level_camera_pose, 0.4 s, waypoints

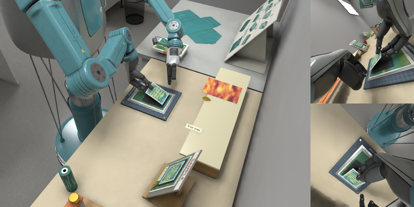R -1 706 748, 81 45 -38, -40 89 20, 0, tips 15 41 125, 24 53 126, 7 54 126. L 82 703 782, -1 91 -41, 2 41 91, 0, tips 21 -44 80, 17 -48 124, 6 -43 74. Base. Camera 764, 2 73 68, 100 -3 0
R500676437581545462460589520000t500500500i500500500m500500500 L521676446499591459502541591000t500500500i500500500m500500500 B500500500

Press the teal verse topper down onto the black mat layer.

R500679437579548461457588521000t501507498i500498499m499496498 L513680432499591459502541591000t500499500i500500501
